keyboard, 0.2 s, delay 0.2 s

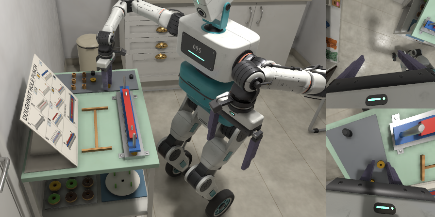R -225 946 1313, 0 100 0, -22 0 -98, 43. L 227 672 637, 0 100 0, -61 0 79, 128. Base. Camera 972, 4 64 77, 100 -6 0

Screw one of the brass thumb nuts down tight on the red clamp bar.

R> x25
